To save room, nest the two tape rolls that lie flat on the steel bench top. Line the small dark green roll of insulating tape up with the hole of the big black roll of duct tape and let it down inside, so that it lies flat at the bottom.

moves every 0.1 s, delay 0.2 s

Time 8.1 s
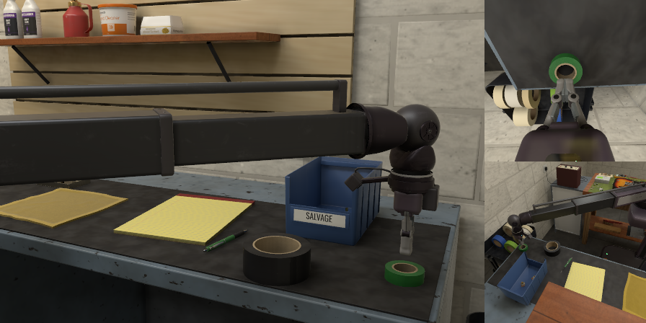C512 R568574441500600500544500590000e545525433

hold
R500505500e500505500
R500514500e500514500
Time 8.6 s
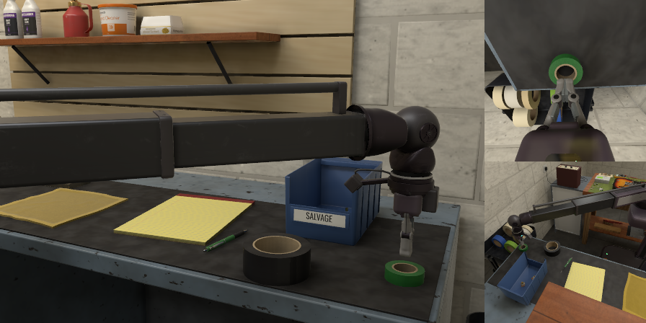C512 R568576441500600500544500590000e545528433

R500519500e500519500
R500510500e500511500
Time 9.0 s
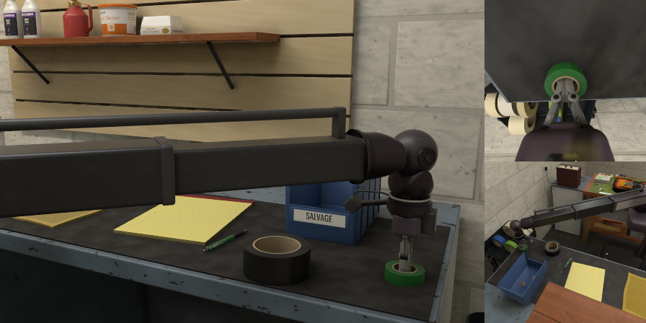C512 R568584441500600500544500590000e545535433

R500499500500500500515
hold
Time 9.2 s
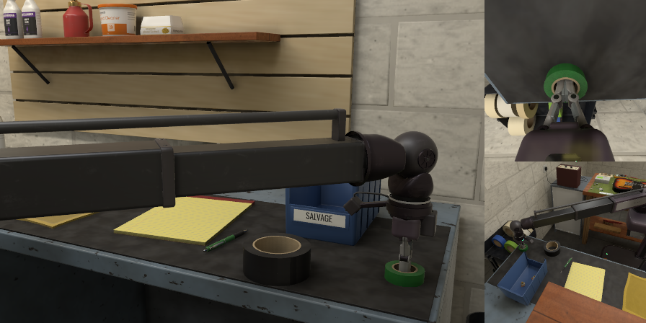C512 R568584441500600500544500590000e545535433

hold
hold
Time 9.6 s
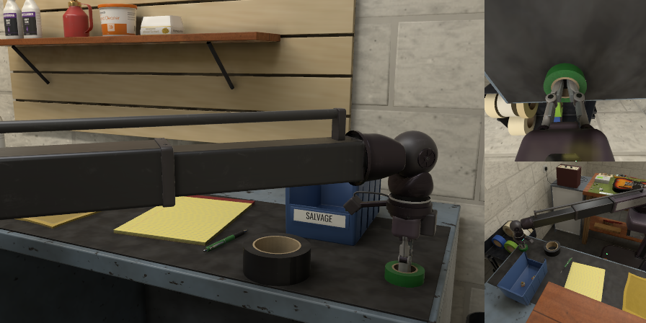C512 R568584441500600500544500590011e545535433

hold
hold
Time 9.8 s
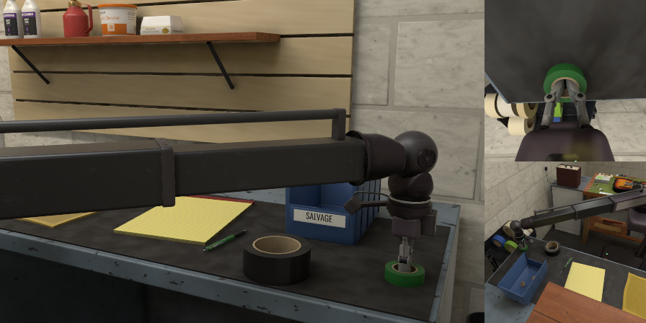C512 R568584441500600500544500590012e545535433

hold
R500495500e500495499
R500486500e500486499
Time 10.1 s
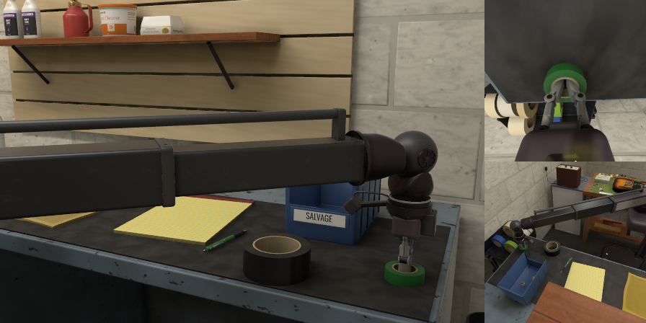C512 R568584441500600500544500590012e545535433

R500477500e500480499
R500473500e500478499
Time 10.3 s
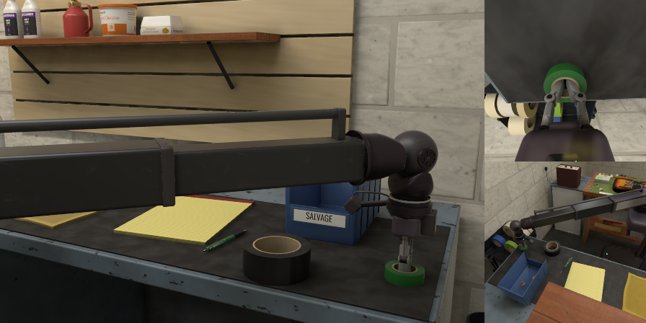C512 R568583441500600500544500590012e545533433

R500473500e500478499
R500475500e500478499
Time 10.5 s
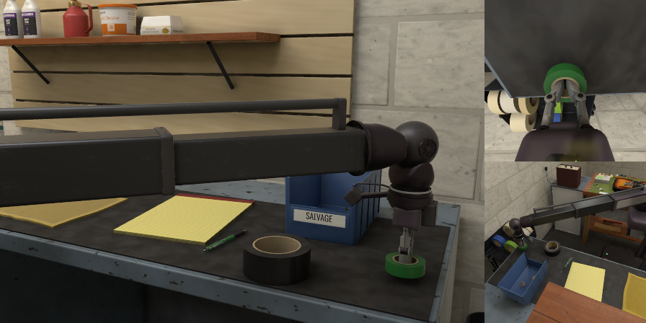C512 R568578441500600500544500590012e545527433

R500480500e500480499
R500489500e500490499
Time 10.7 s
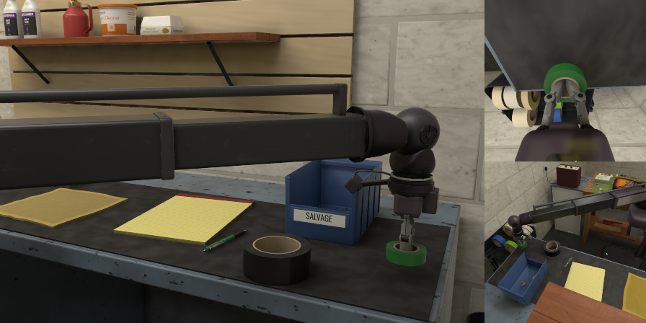C512 R568571441500600500544500590012e545522433

hold
hold
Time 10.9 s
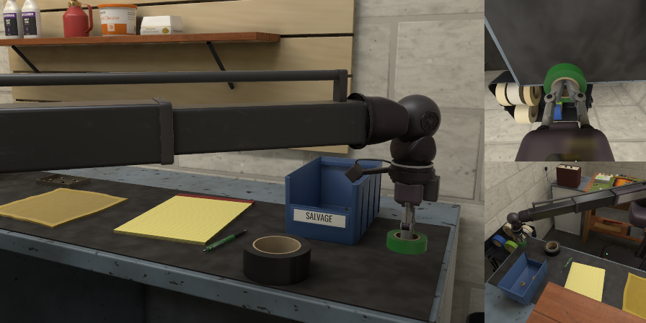C512 R568568441500600500544500590012e545519433

hold
hold
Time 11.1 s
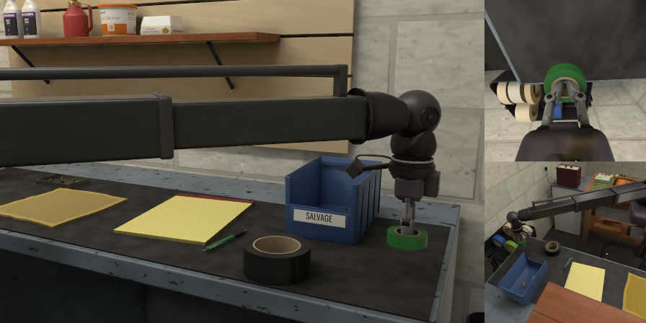C512 R568569441500600500544500590012e545520433

R493500501
R485500502
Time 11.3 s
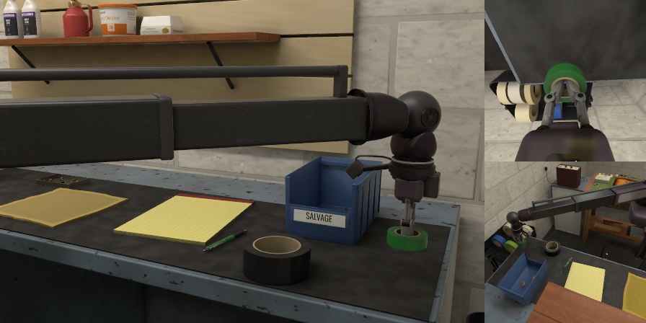C512 R568569441500600500544500590012e545520433

R474500503
R465500505
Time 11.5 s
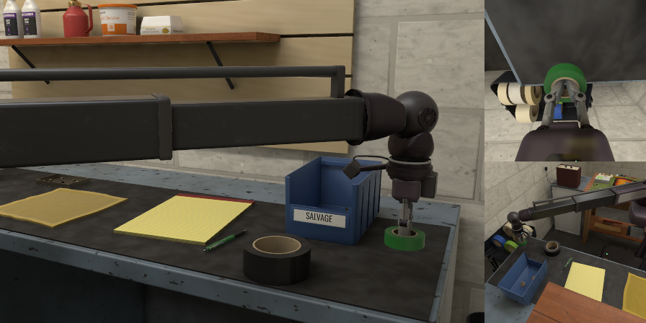C512 R564569441500600500544500590012e542520433

R459500506
R456499506
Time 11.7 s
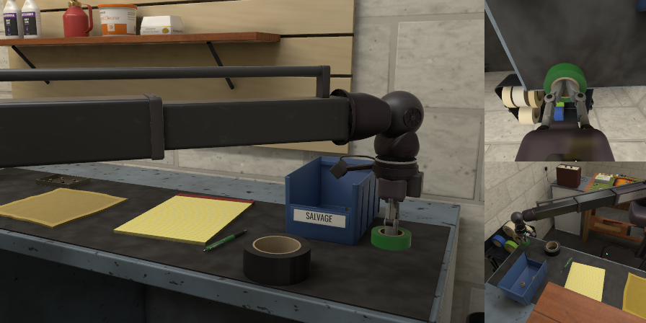C512 R558569442500600500544500590012e534520434

R455499506
R455500507
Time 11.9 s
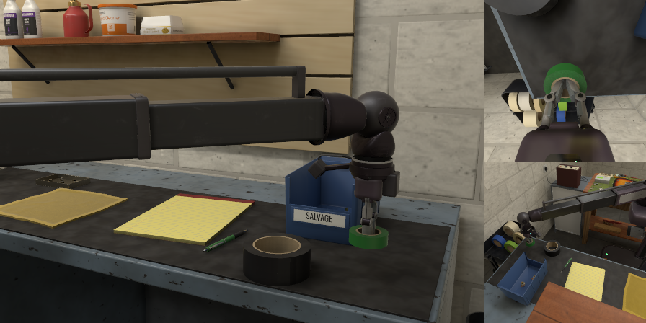C512 R548569443500600500544500590012e525520435

R455500507
R455500506
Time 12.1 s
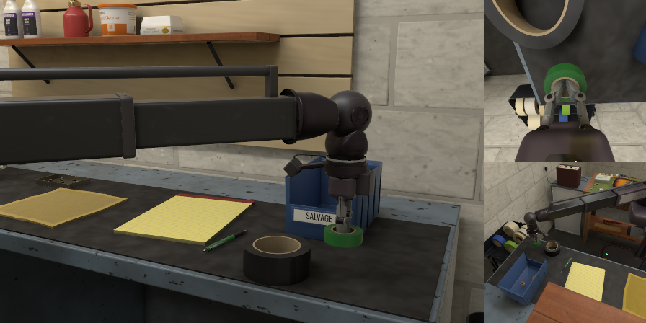C512 R536569445500600500544500590012e515520436

R460500506
R467500505
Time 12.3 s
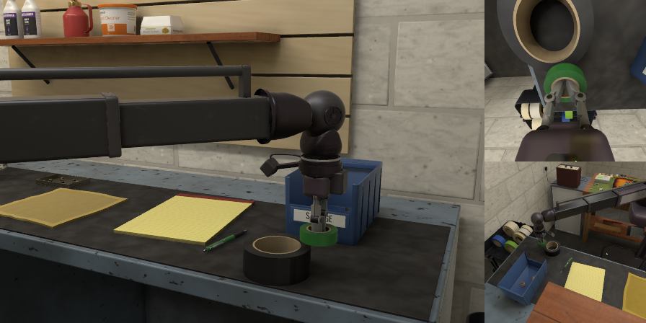C512 R528569446501600500544500590012e505520437

R477500504
R485500502
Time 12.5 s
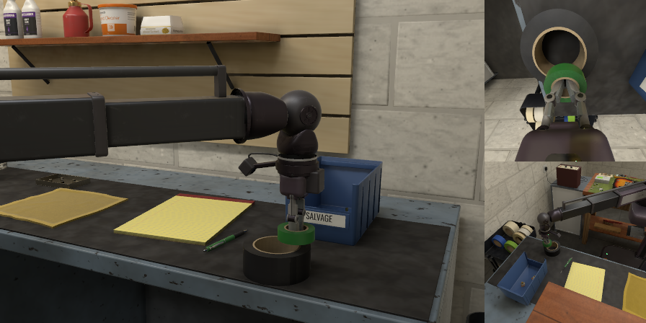C512 R521569447501600500544500590012e498520438

R492500501
R497500500
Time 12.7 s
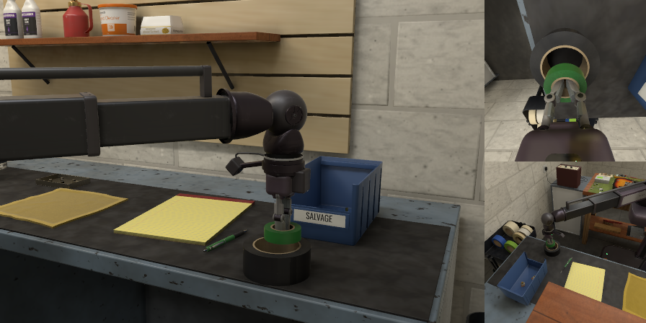C512 R517569448500600500544500590012e495520438

hold
R500500500
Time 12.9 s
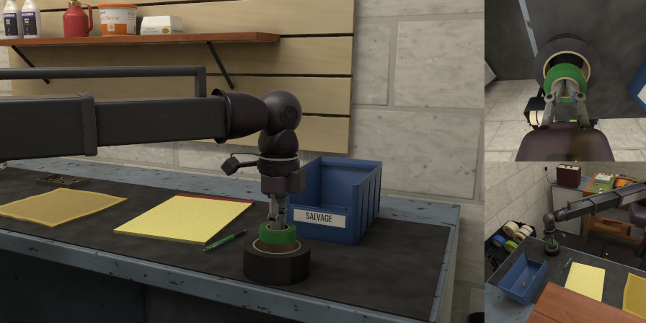C512 R516569448500600500544500590012e494520438

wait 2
R500501500
R500505499e500505499
R500513500e500513499
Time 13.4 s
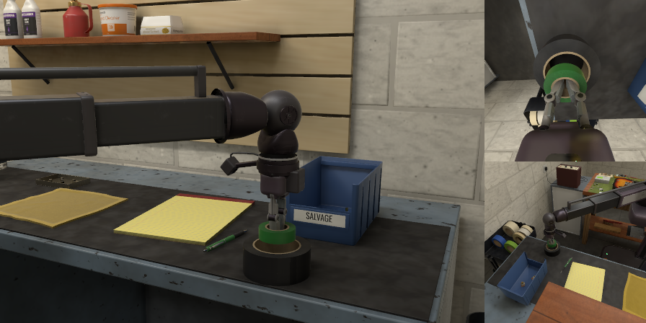C512 R516569448500600500544500590012e494520438

R500521500e500519500
R500526500e500522500
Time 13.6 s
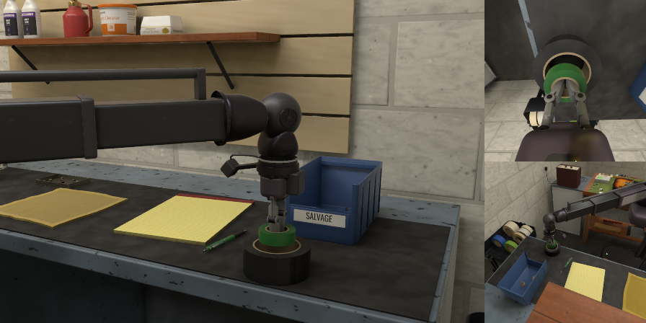C512 R516571448500600500544500590012e494522438

R500527500e500522499
R500525500e500522500
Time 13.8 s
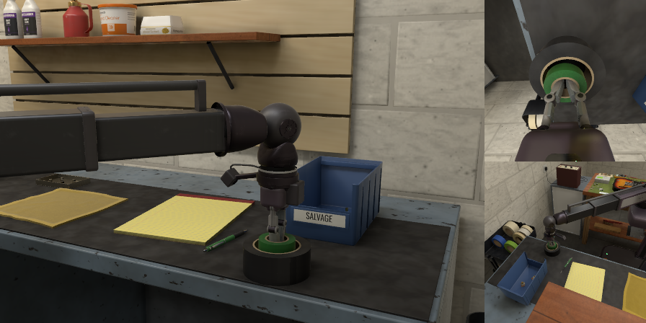C512 R516576448500600500544500590012e494527438

R500521500e500521500
R500512500e500512500
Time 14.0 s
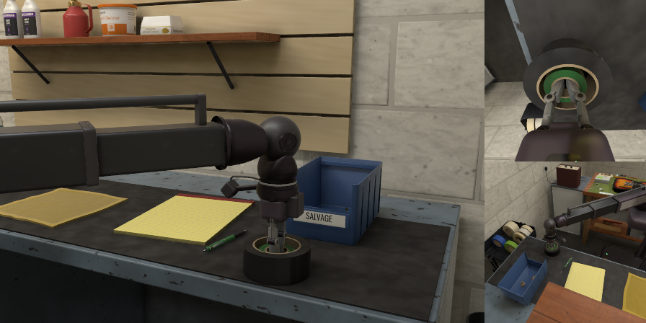C512 R516583448500600500544500590012e494533438

hold
hold
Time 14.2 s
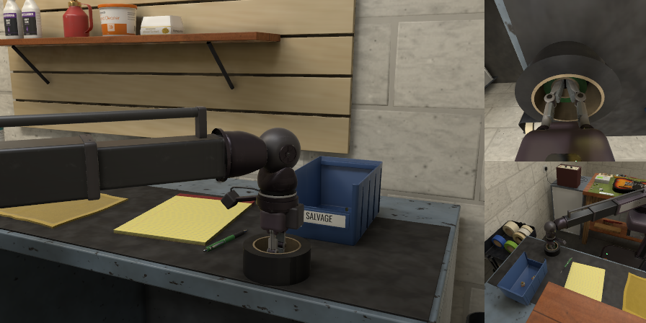C512 R516585448500600500544500590011e494536438

hold
hold
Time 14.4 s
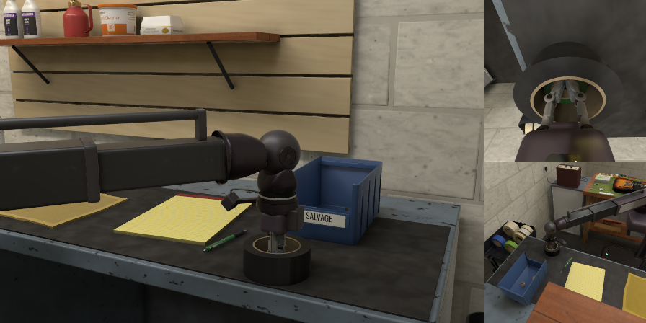C512 R516584448500600500544500590011e494536438

hold
R500500500500500500493
R500500500500500500493
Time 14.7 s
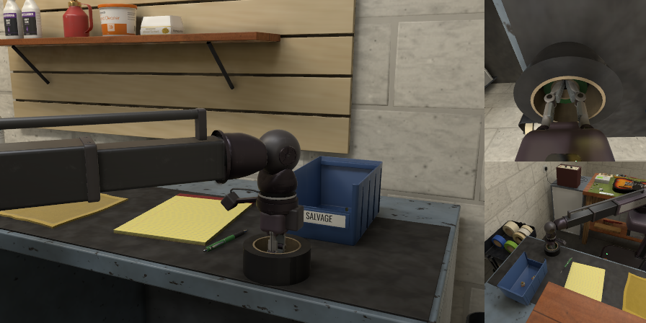C512 R516584448500600500544500590011e494536438

R500500500500500500493
R500500500500500500490
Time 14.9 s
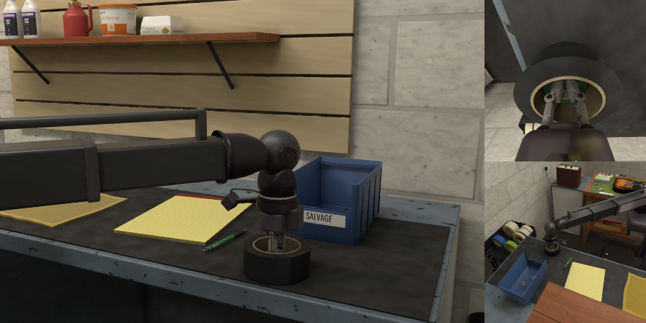C512 R516584448500600500544500590007e494536438

hold
hold
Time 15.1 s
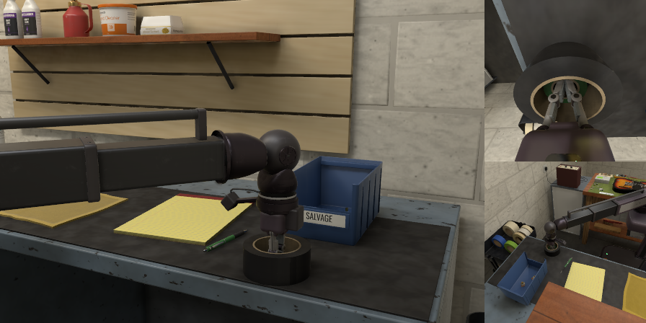C512 R516584448500600500544500590000e494536438

hold
hold
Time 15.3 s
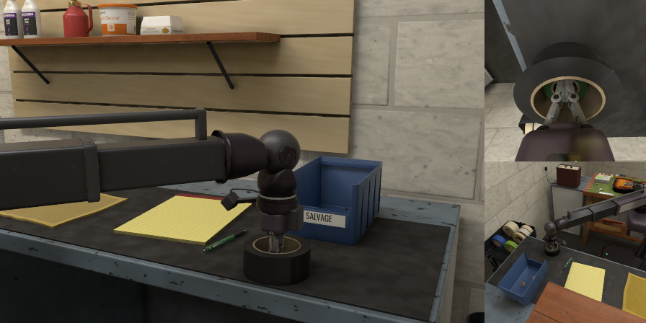C512 R516584448500600500544500590000e494536438

R501498499
R501494499e500494499
R500486500e500486500
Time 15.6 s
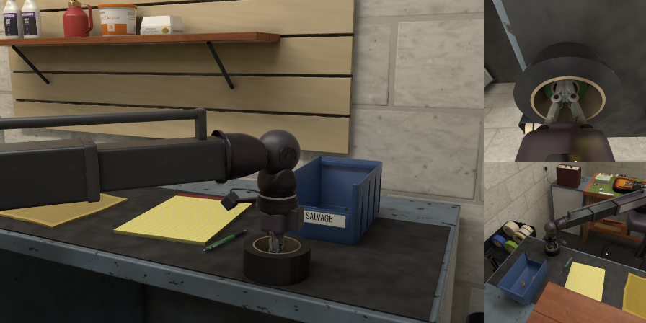C512 R516584448500600500544500590000e494535438

R500478500e499480500
R500473500e500477500
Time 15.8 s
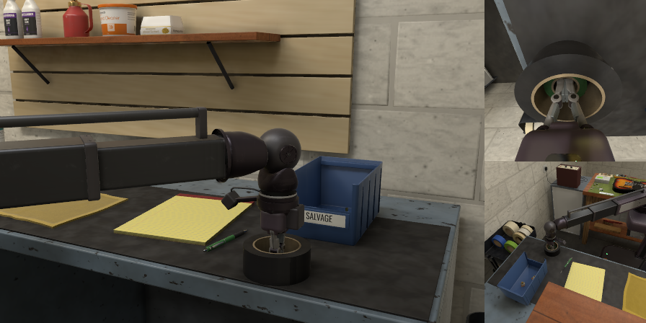C512 R516582448500600500544500590000e494533438

R500471500e500478500
R500471500e499478500
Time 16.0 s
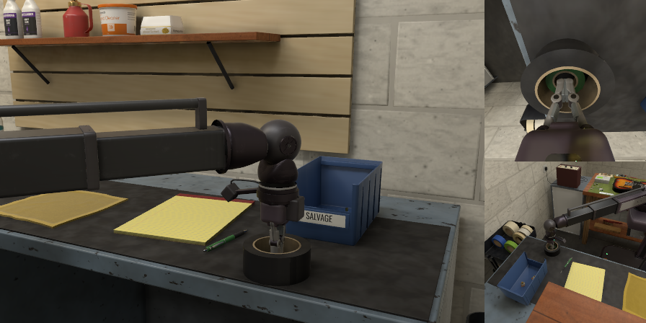C512 R516578448500600500544500590000e494528438

R500471500e499478500
R500472500e500478500
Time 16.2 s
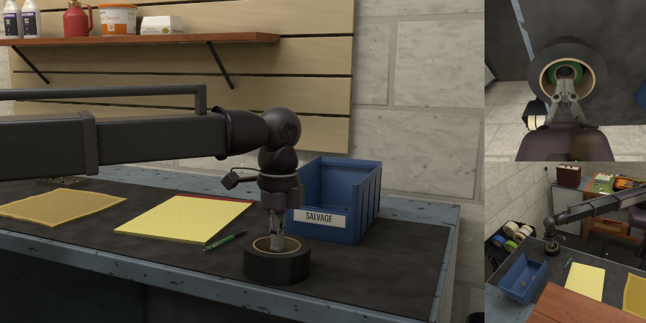C512 R516571448500600500544500590000e494523438

R500472500e500478500
R500475500e500478500
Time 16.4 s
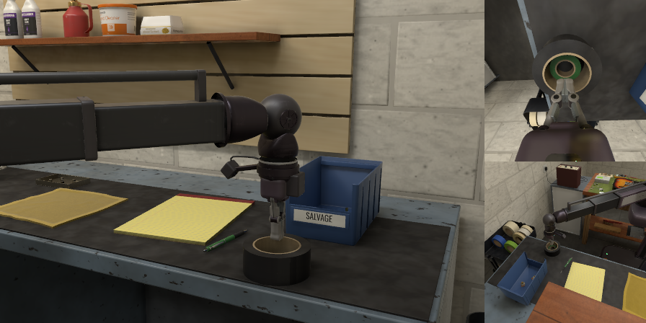C512 R516568448500600500544500590000e494518438

R500482500e500482499
hold
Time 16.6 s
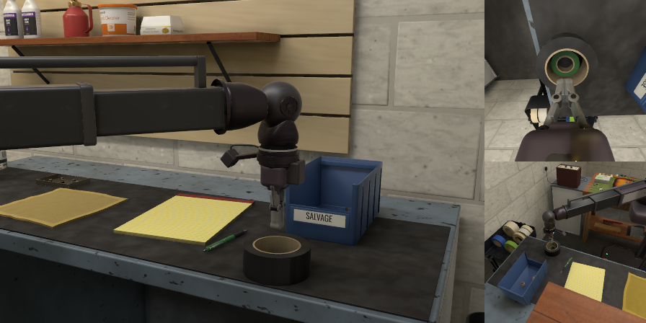C512 R516561448500600500544500590000e494513438

hold
hold
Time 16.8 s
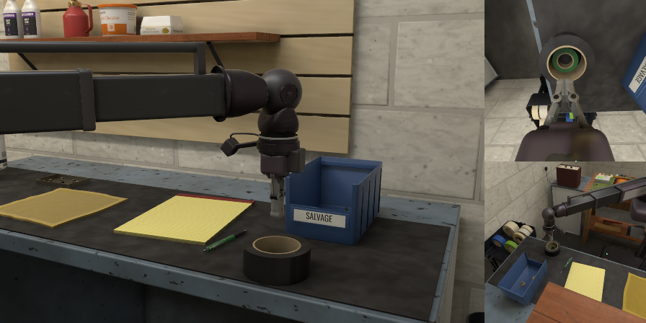C512 R516559448500600500544500590000e494510438

hold
R500500500500500500540
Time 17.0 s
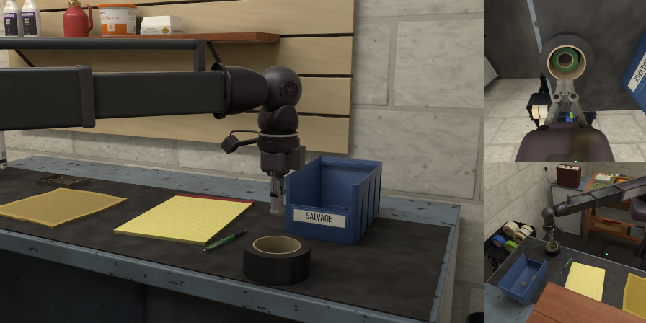C512 R516559448500600500544500590000e494511438

R500500500500500500540
R500500500500500500540
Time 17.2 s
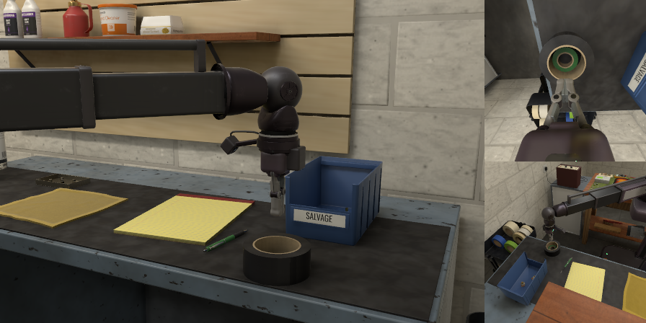C512 R516559448500600500544500590000e494511438

R500500500500500500540
R500500500500500500540
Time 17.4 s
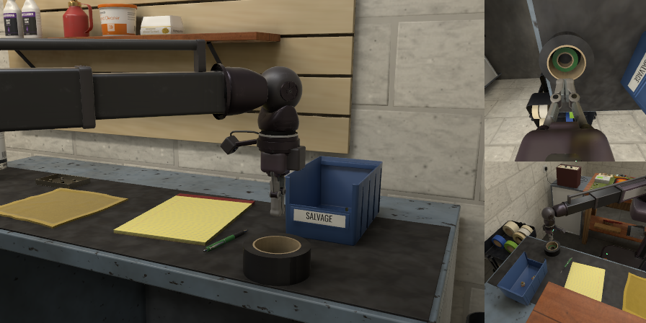C512 R516559448500600500544500590008e494511438

R500500500500500500540
R500500499500500500529
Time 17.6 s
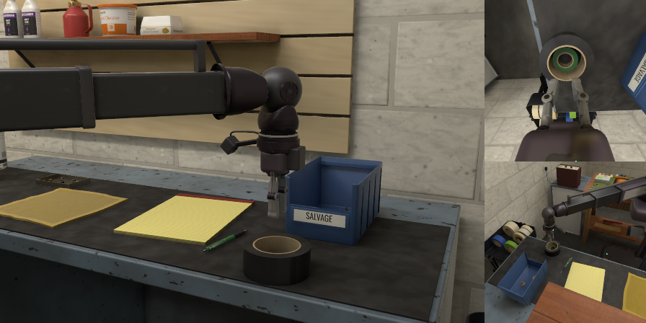C512 R516559448500600500544500590034e494511438

hold
R500500500
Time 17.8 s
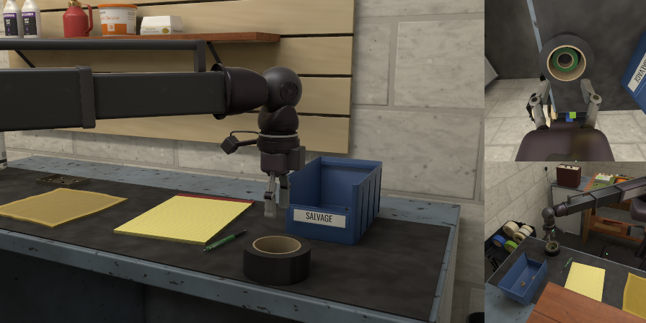C512 R516559448500600500544500590061e494511438

hold
hold
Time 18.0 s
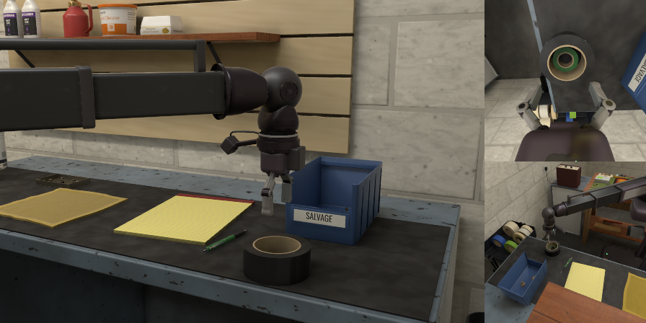C512 R516559448500600500544500590070e494511438

hold
hold
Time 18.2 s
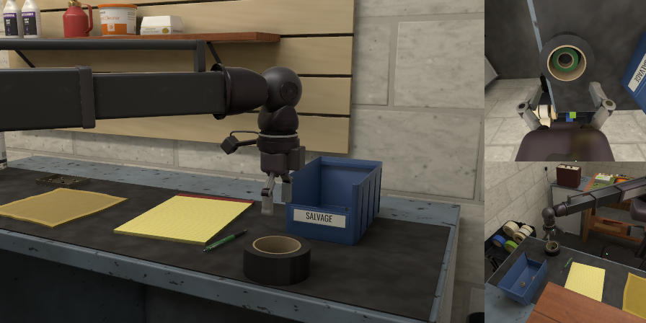C512 R516559448500600500544500590070e494511438

hold
hold
